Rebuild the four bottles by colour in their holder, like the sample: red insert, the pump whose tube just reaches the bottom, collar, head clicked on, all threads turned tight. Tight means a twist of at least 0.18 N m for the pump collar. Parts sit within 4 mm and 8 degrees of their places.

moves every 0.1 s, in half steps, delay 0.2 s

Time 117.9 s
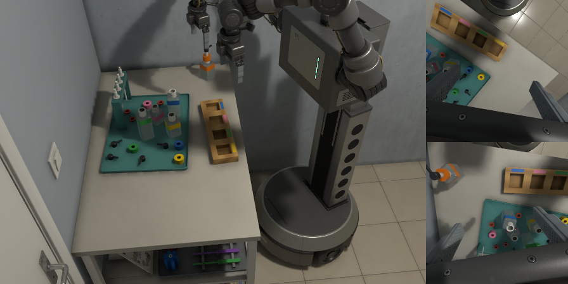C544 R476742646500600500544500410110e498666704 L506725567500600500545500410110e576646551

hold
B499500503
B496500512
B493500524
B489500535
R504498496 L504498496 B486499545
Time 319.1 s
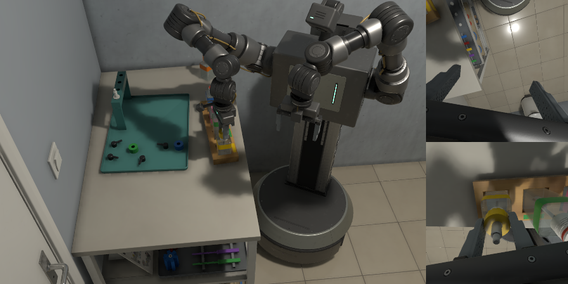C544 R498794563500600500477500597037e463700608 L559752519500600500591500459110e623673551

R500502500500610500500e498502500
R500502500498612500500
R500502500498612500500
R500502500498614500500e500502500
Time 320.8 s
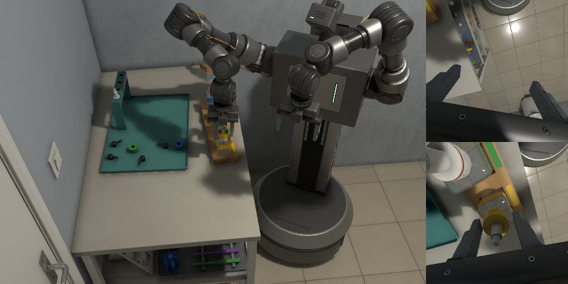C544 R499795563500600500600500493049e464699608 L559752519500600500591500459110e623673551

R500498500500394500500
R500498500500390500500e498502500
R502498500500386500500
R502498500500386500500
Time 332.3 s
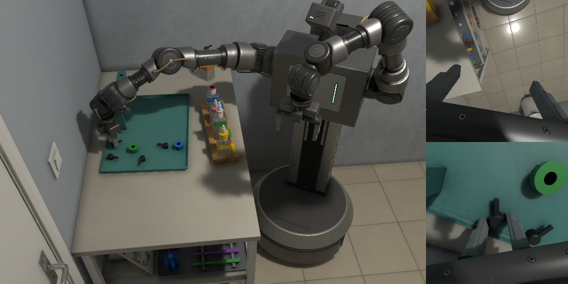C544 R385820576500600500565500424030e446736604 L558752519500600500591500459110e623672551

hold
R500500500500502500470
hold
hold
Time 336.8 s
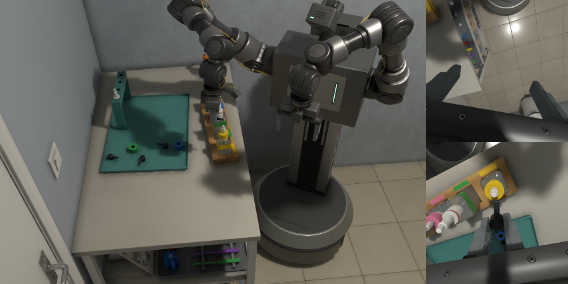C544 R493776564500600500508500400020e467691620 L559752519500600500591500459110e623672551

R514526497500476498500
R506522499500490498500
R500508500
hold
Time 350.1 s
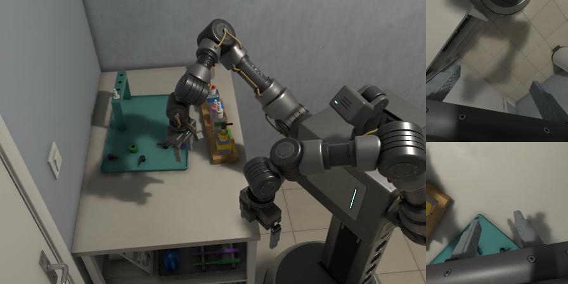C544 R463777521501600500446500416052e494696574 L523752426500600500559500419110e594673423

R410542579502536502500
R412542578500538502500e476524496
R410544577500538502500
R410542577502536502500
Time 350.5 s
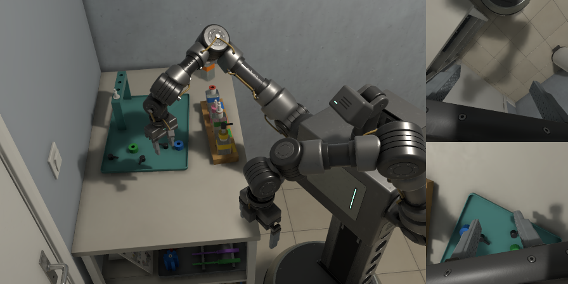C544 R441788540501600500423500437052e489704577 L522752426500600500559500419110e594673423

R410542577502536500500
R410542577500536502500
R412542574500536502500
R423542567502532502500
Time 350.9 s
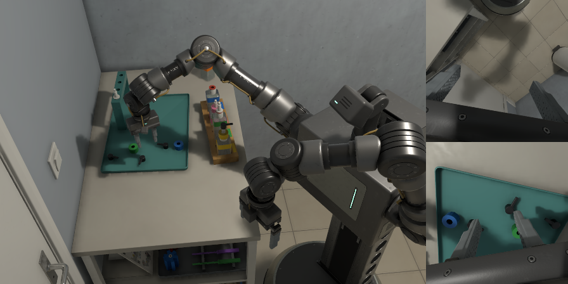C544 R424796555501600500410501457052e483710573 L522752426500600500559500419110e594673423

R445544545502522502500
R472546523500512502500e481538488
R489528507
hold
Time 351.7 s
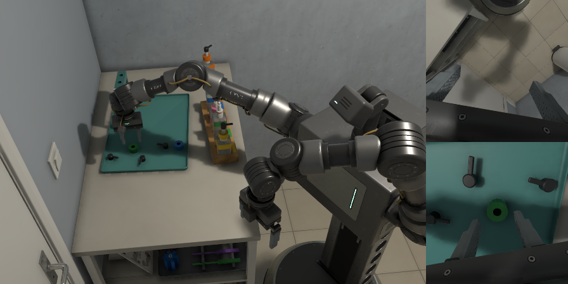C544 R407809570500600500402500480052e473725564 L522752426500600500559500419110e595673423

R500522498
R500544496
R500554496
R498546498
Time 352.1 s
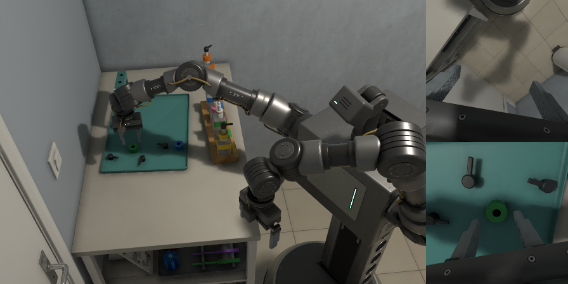C544 R407812569500600500402500480052e472728565 L522752426500600500559500419110e594673423

R500526500
hold
hold
hold
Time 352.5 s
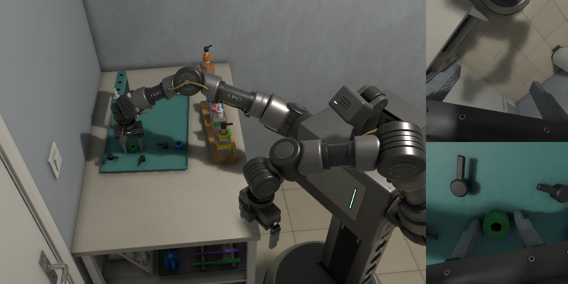C544 R407820569501600500402500480052e471731566 L522752426500600500559500419110e594673423

R500500500500500500481
hold
hold
hold
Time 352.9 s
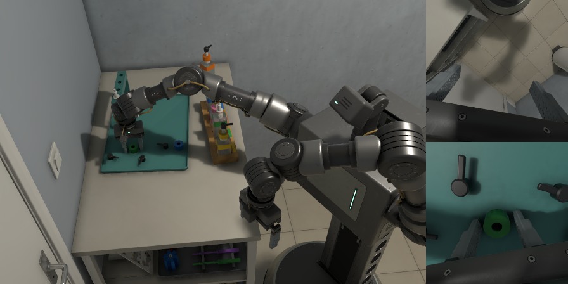C544 R407820569500600500402500480052e471731566 L522752426500600500559500419110e594673423

hold
hold
R500496500
R504474500
R514448501500498500500
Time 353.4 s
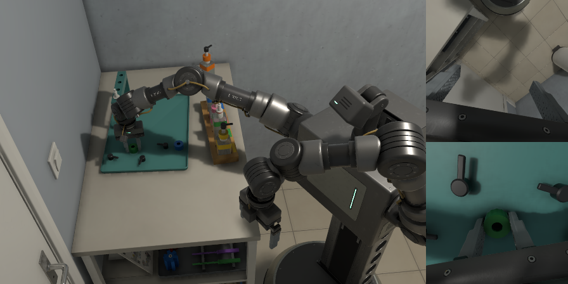C544 R407820569500600500402500480037e471731566 L522752426500600500559500419110e594673423

R546436507500496500500
R577436512502494500500
R597440516500492500500
R605440518500492498500e580434580
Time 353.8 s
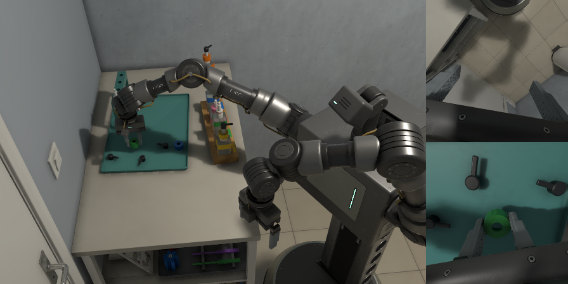C544 R411811570500600500402500479037e475723570 L522752426500600500559500419110e594673423

R605444518500492498500e581444572
R607442519500490498500e585452571
R607442519500490498500e586462565
R607442519502492498500
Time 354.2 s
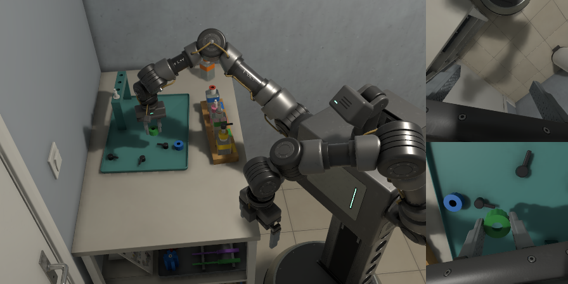C544 R432798574499600500404499473037e492708588 L522752427500600500559500419110e594673423

R607442519502492498500
R607442517500492496500
R605442516500492496500
R607442519500492498500
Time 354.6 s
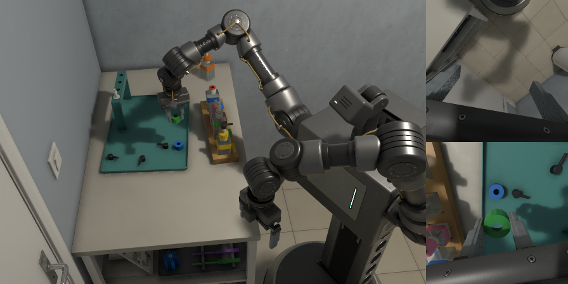C544 R458784578499600500406499465037e517699603 L522752426500600500559500419110e594673423

R607442519500490498500
R603444516500492498500
R591452515500494498500
R573468511500494498500
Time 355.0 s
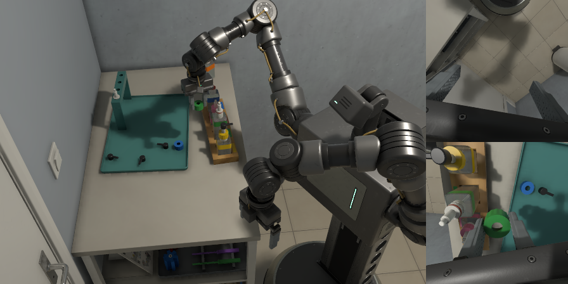C544 R481772582499600500409499459037e541693609 L522752426500600500559500419110e594673423

R548498507
R524522502500498498500
R506520501
R500508502
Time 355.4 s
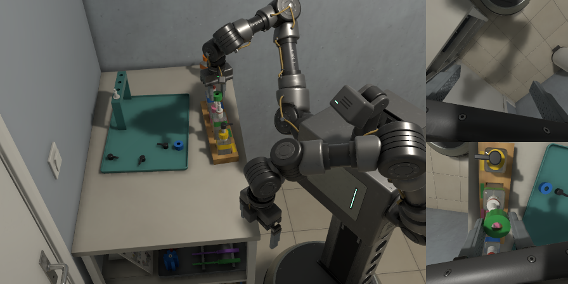C544 R494768584499600500410500456037e552694611 L523752426500600500559500419110e594673423

hold
R502498498
R502502498
R502522500498500500500
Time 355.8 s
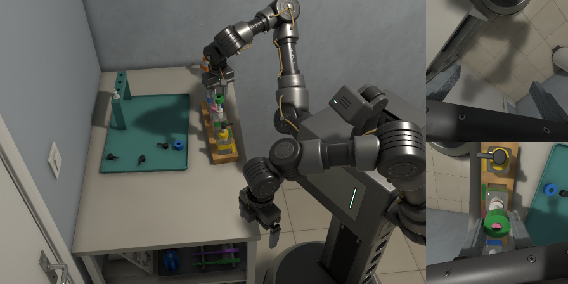C544 R495770584500600500410500456037e552694612 L522752426500600500559500419110e594673423

R502540500
R500544500
R500542498
R500538498
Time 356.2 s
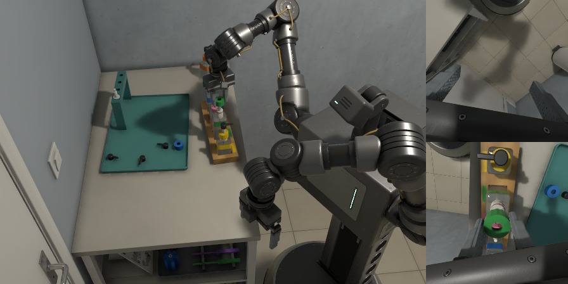C544 R495774584500600499410500456037e550697614 L522752426500600500559500419110e594673423

R500532498500508500500
R500520500500546500500
R500506500500586500500
R502502500500604500500
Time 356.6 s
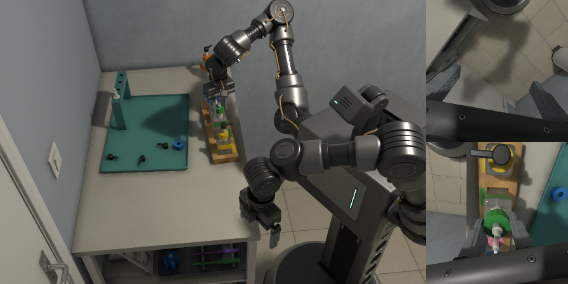C544 R495783584500600499407500462038e547703618 L522752426500600500559500419110e594672423

R502504500500610500500
R502504500500612500500
R500504502500612500500
R500504502500610500500
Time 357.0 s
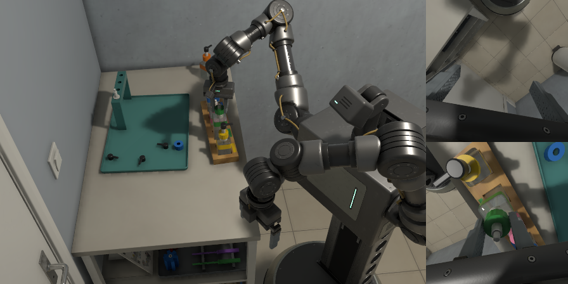C544 R495783584499600499404500527037e547702618 L522752426500600500559500419110e594672423

R502504500500610500500
R502502500500612500500
R502504500500610498500
R502504500500610498500
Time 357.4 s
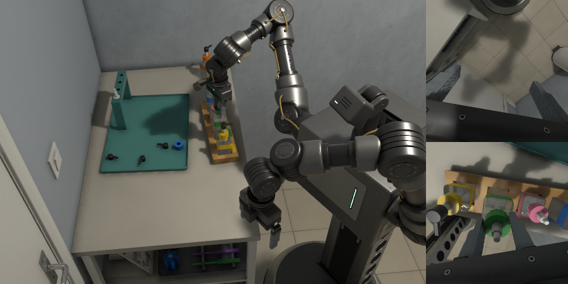C544 R495783584499600500465500594037e548702617 L522752426500600500559500419110e594673423

R502504500500610500500
R502504502500610500500
R502504502498610500500
R502504500498612500500
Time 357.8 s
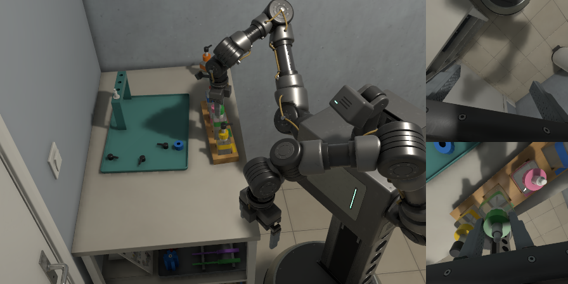C544 R495784584499600501545500589037e547701617 L522752426500600500559500419110e594673423

R502502500500612498500
R502502500500612498500
R502502500500610500500
R502502500500610500500
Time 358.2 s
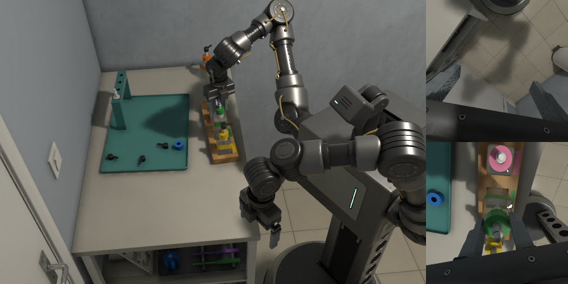C544 R495784585500600500596500527037e547701616 L522752426500600500559500419110e594673423

R502504500500610500500
R502504500498610500500
R502502500498610500500
R500504500500610498500
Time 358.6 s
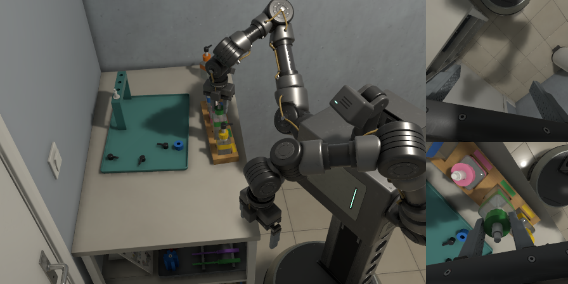C544 R495784584500600500585500447037e548700616 L522752426500600500559500419110e594672423

R500504500500612498500
R502502498500612500500
R502502500500602500500
R502502500500564500500
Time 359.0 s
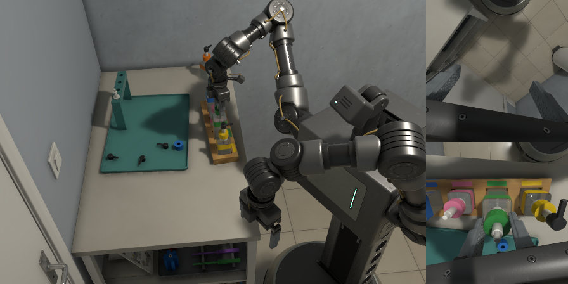C544 R495784584501600500518500402037e547700616 L522752426500600500559500419110e594673423

hold
R500502500500504500500
hold
R500502500500500500512
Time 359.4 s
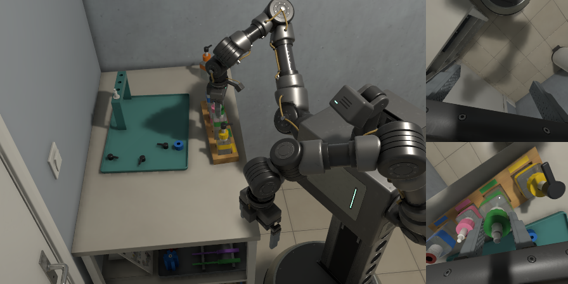C544 R495784584500600500480500402037e548700616 L522752426500600500559500419110e594673423

hold
hold
hold
R502498500500492500500
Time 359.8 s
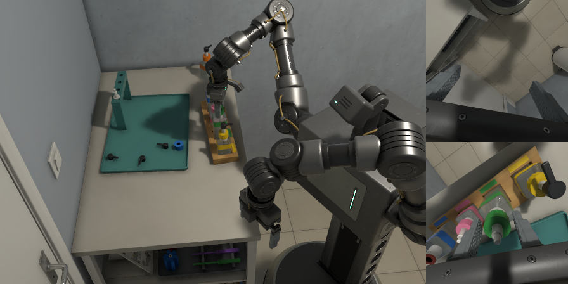C544 R495784584500600500480500402049e547700616 L522752426500600500559500419110e594673423

R502498500500452500500
R500496500500408500500
R498496500500390500500
R500496500502386500500
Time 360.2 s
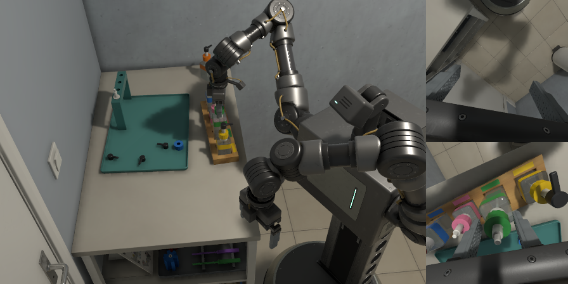C544 R495784584500600500515499401049e548700616 L522752426500600500559500419110e594673423

R500496500502384500500
R500496500500384500500
R500498500500384500500
R500500500500386500500e502498498
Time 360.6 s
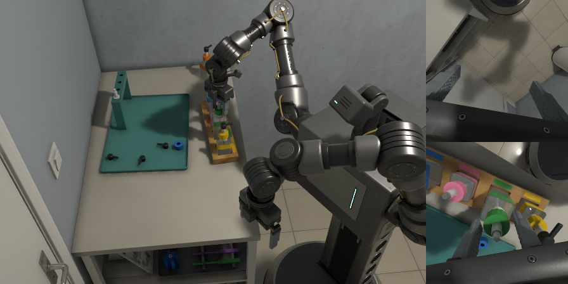C544 R495783584500600500579500439049e548700616 L522752426500600500559500419110e594673423

R500500500500384500500
R500500500500384500500
R500500500500386500500
R502500500500384500500
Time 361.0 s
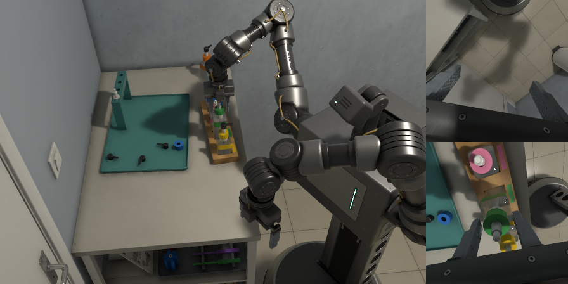C544 R495783584500600500595500532049e548700616 L522752426500600500559500419110e594673423

R502500500500386500500
R500500500502384500500
R500498498502384500500
R500498498500384500500
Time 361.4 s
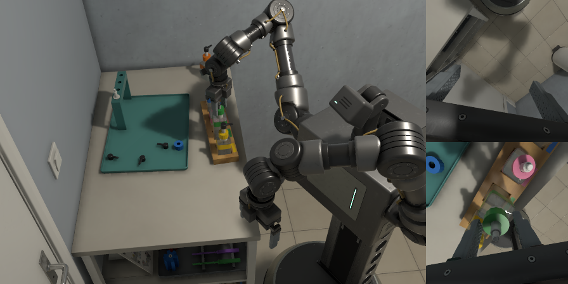C544 R495783585500600500547500588049e548701616 L522752426500600500559500419110e594673423

R500500500500386500500
R500500500500384500500
R500500500500384500500
R500500500500384500500
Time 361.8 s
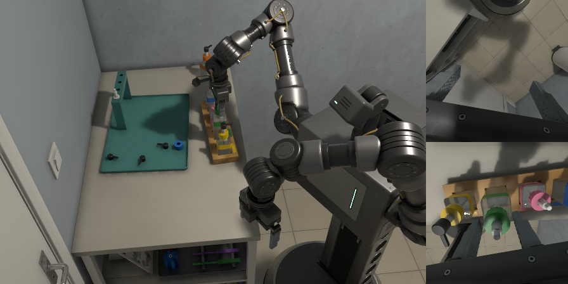C544 R495783584500600500463500593049e547701617 L522752426500600500559500419110e594673423

R500500500500386500500
R500500500500392500500
R500500500500432500500
hold
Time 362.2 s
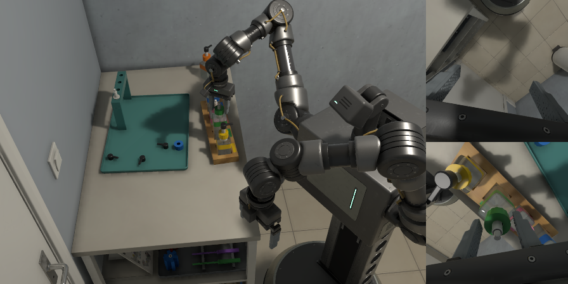C544 R495783584500600500403500523049e547702617 L522752426500600500559500419110e594673423

hold
hold
R502498500500500500484
hold
hold
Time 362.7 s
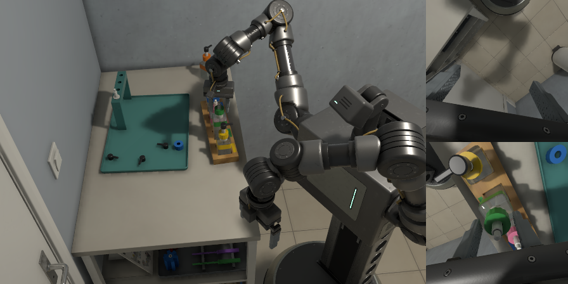C544 R495783584500600500401500512049e547702617 L522752426500600500559500419110e594673423

R500500498
hold
hold
R500502500500526500500
R500504500500572500500
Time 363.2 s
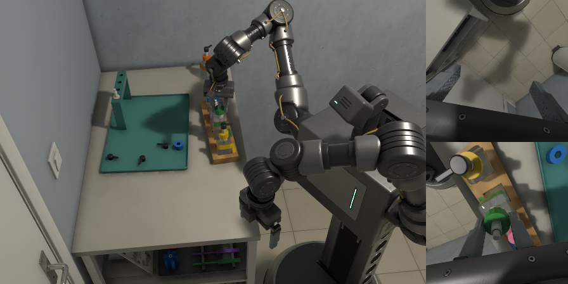C544 R495783584500600500401500512037e547702617 L522752426500600500559500419110e594673423

R500504500500606500500
R500504500500614500500
R500504500500616500500
R500504500500616500500e502494496
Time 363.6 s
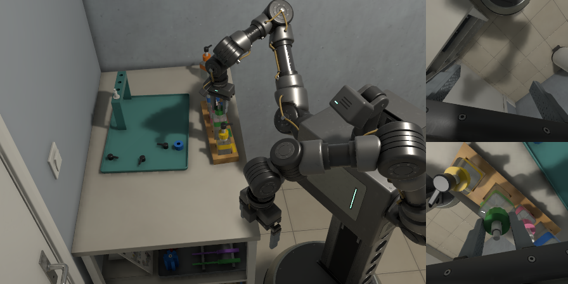C544 R495783584500600500416500555037e547702617 L522752426500600500559500419110e594673423

R500504500500618500500
R500504500500620500500
R500504500500618500500
R500504500500618500500
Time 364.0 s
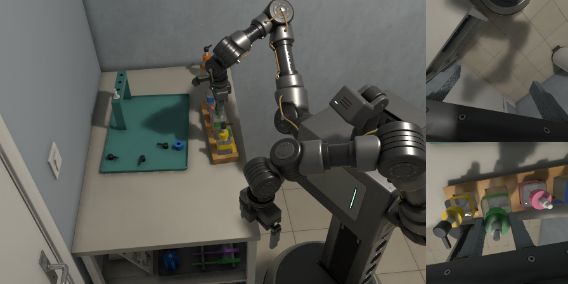C544 R495783584500600500499500600037e547701616 L522752426500600500559500419110e594673423

R500504500500616500500
R500504500500618500500
R500504500500616500500
R500504500500616500500
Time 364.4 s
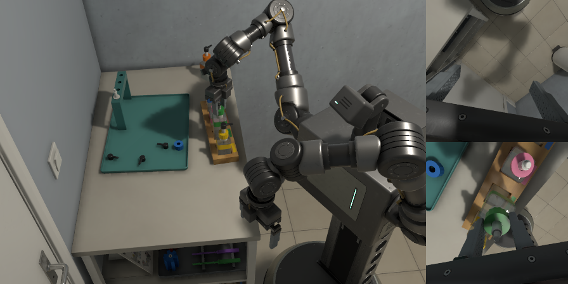C544 R495783584500600500569500573037e547701616 L522752426500600500559500419110e594673423

R500504500500618500500
R500504500500618500500
R500504502500618500500
R500504502498616500500
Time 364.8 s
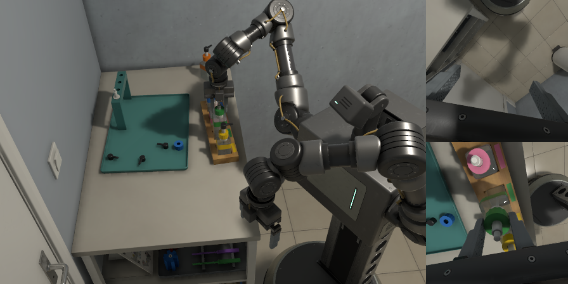C544 R495783584500600500599500483037e547700616 L522752426500600500559500419110e594673423

R502504500498616500500
R502504500500618500500
R502504500500616500500
R502504500498616500500
